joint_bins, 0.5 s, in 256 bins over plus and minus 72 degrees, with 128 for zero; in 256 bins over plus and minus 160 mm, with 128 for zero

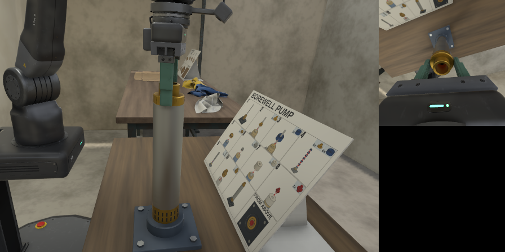R joints 38 34 63 0 83 155, 451 -394 1031, 0 0 -100, -23 -97 0, 58. Torso joints 387. Base. Camera 406 -839 1129, 18 92 -33, 98 -17 6

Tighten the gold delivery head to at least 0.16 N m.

128 128 128 128 128 128 165 128 128 128 128
